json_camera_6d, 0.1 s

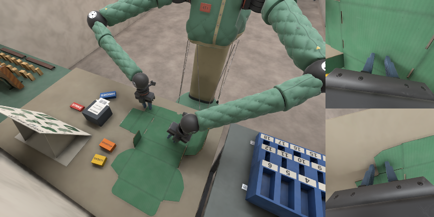R -96 -11 1002, 11 66 75, 89 27 -37, 30. L 50 160 849, -32 45 83, 84 54 3, 29. Base. Camera 781, -3 -63 -77
{"right": {"position": [-0.096, -0.011, 1.002], "rotation": [0.442, -0.704, 0.556, 0.890, 0.269, -0.367], "gripper": 0.030}, "left": {"position": [0.050, 0.160, 0.849], "rotation": [0.435, -0.708, 0.556, 0.840, 0.541, 0.033], "gripper": 0.029}, "base": [0.000, 0.000, 0.000]}

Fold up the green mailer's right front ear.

{"right": {"position": [-0.095, -0.007, 1.005], "rotation": [0.442, -0.705, 0.554, 0.890, 0.270, -0.367], "gripper": 0.030}, "left": {"position": [0.050, 0.165, 0.857], "rotation": [0.436, -0.708, 0.555, 0.836, 0.547, 0.041], "gripper": 0.030}, "base": [0.000, 0.000, -0.001]}
